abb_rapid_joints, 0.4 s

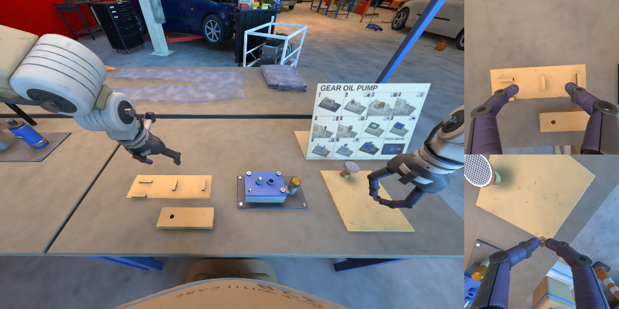R joints 139 63 -131 127 -80 15 -59, 302 -399 128, 0 -1 -100, -89 -46 0, 8, tips 0 -11 146, 0 13 147. L joints 129 27 -121 122 -62 2 -90, 410 215 144, 31 0 -95, -2 -100 -1, 72, tips 0 45 146, 0 -44 147. Torso joints 431. Base. Head 0 48. Camera 106 -1 518, 67 0 -75, 0 -100 0
T_ROB_R: MoveAbsJ [138.8,63.1,-131.4,127.1,-80.0,15.4,-59.5], vmax, fine, tool0;
T_ROB_R: g_MoveTo 7.5;
T_ROB_R: Set_thumb [0.0,-11.3,145.8];
T_ROB_R: Set_index [0.0,12.8,146.5];
T_ROB_L: MoveAbsJ [128.7,27.4,-121.3,122.3,-62.4,2.2,-90.3], vmax, fine, tool0;
T_ROB_L: g_MoveTo 71.6;
T_ROB_L: Set_thumb [0.0,44.5,146.0];
T_ROB_L: Set_index [0.0,-43.7,146.8];
Set_torso [430.8];
Set_base [0.0,0.0,0.0];
Set_head [0.1,48.0];

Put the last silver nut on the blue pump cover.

T_ROB_R: MoveAbsJ [131.7,44.3,-124.4,129.8,-68.7,17.2,-76.9], vmax, fine, tool0;
T_ROB_R: g_MoveTo 0.0;
T_ROB_R: Set_thumb [0.0,0.2,140.9];
T_ROB_R: Set_index [0.0,-3.1,139.5];
T_ROB_L: MoveAbsJ [128.8,27.5,-121.3,122.4,-62.4,2.2,-90.3], vmax, fine, tool0;
T_ROB_L: g_MoveTo 71.4;
T_ROB_L: Set_thumb [0.0,44.4,146.0];
T_ROB_L: Set_index [0.0,-43.6,146.9];
Set_base [0.1,0.2,0.0];
